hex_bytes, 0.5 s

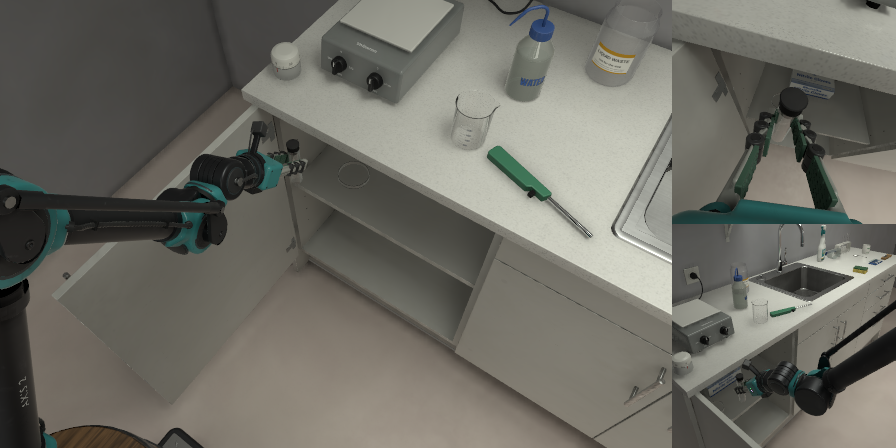R -125 936 753, 43 64 64, 83 0 -56, 24. Camera 1245, -3 84 53, 100 4 0

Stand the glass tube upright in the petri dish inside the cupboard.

654806B307EB83380FFDD
